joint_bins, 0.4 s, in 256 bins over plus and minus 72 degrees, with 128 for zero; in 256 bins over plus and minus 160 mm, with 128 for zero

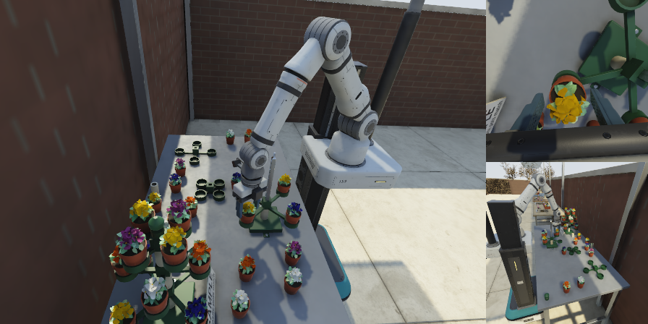R joints 63 38 115 1 26 81, 282 -424 885, 1 0 -100, -58 81 -1, 66. Torso joints 562. Base. Camera 914 -534 1506, -83 10 -55, 8 99 7

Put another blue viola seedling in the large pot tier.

133 121 125 128 137 127 181 128 128 128 128
